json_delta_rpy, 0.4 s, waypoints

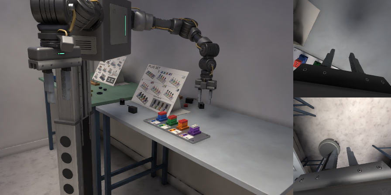R 201 -596 342, 0 1 -100, -44 -90 0, 28. L 532 294 124, 1 0 -100, 96 -28 0, 46. Base. Camera 557 -1112 503, -24 93 -26, 97 26 2

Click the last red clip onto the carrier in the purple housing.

{"right": {"position": {"x": 0.6, "y": -0.2, "z": -0.1}}, "left": {"position": {"x": -9.5, "y": 154.5, "z": -15.9}, "rotation": {"roll": -0.1, "pitch": 0.3, "yaw": 9.7}}, "base": {"forward": -0.1, "left": 0.0, "turn_left": 0.0}}
